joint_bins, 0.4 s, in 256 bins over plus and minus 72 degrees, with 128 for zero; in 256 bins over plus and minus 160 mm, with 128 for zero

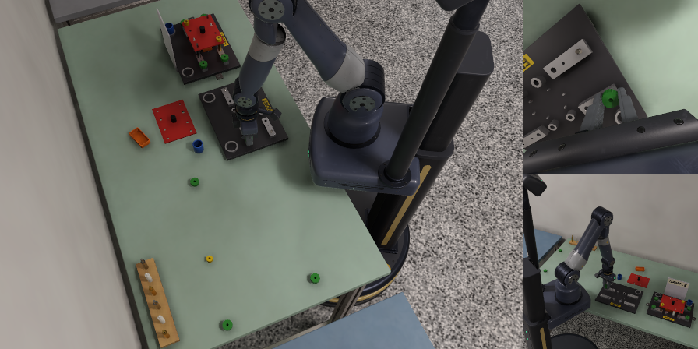R joints -2 45 118 0 17 167, 366 9 864, 0 0 -100, -25 97 0, 25. Torso joints 584. Base. Camera 214 857 2134, 6 -49 -87, -99 -12 -1

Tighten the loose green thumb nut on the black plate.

128 128 128 128 128 129 92 128 128 128 128
